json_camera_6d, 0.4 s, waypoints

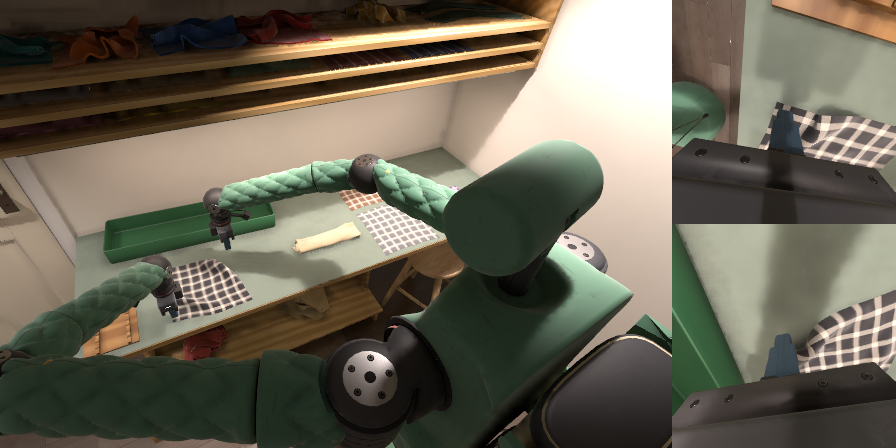R -394 79 1328, -4 74 67, 44 62 -65, 0. L -515 284 1163, -4 74 68, -44 -62 65, 0. Base. Camera 1045, 4 -74 -68
{"right": {"position": [-0.394, 0.079, 1.328], "rotation": [0.896, -0.273, 0.351, 0.443, 0.616, -0.652], "gripper": 0.000}, "left": {"position": [-0.515, 0.284, 1.163], "rotation": [-0.895, 0.274, -0.352, -0.444, -0.618, 0.648], "gripper": 0.000}, "base": [0.000, 0.000, 0.000]}

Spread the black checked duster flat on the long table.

{"right": {"position": [-0.394, 0.079, 1.328], "rotation": [0.896, -0.273, 0.351, 0.443, 0.616, -0.652], "gripper": 0.000}, "left": {"position": [-0.514, 0.295, 1.174], "rotation": [-0.895, 0.275, -0.352, -0.444, -0.619, 0.647], "gripper": 0.000}, "base": [0.000, 0.000, 0.000]}
